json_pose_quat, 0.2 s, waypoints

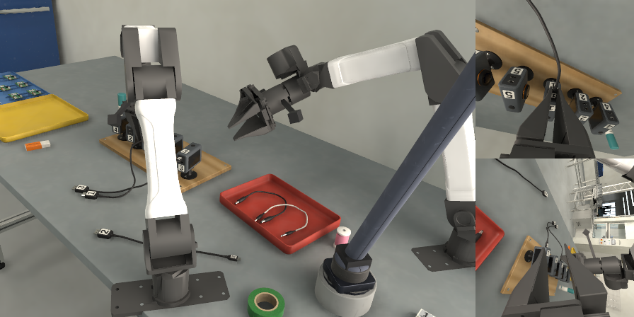R 330 132 175, -7 90 -43, -3 43 90, 30. L 497 331 87, 18 -15 -97, 64 76 0, 10. Camera -471 347 563, 84 -24 -48, -23 -97 7
{"right": {"position": [0.330, 0.132, 0.175], "rotation": [0.021, 0.032, -0.845, -0.534], "gripper": 0.030}, "left": {"position": [0.497, 0.331, 0.087], "rotation": [0.111, 0.341, 0.933, -0.038], "gripper": 0.010}}

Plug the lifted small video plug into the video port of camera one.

{"right": {"rotation": [0.020, 0.033, -0.844, -0.534]}, "left": {"rotation": [0.110, 0.341, 0.933, -0.039], "gripper": 0.000}}
